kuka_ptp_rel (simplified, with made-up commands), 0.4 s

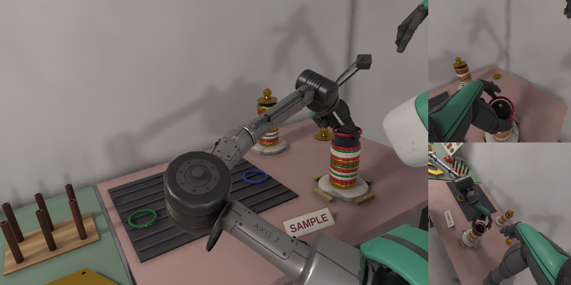R joints 158 51 -63 92 -68 111 -153, 420 -198 365, 0 -1 -100, 87 50 -1, 96, tips 15 -12 123, 21 106 124, 4 106 125, -13 107 122, -28 104 102. L joints 139 38 -85 110 97 -53 70, 518 -81 179, -15 -55 -82, -93 36 -7, 65, tips 19 -14 126, 23 -97 125, 2 -90 125, -10 -40 66, -21 -39 59. Torso joints 56. Base. Camera -43 504 507, 84 -35 -41, -41 -91 -9

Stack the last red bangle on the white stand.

L: PTP_REL {A1 -1.00, A2 0.84, A3 -2.18, A4 2.28, A5 -2.69, A6 2.44, A7 1.55}
L: GRIP(50.1)
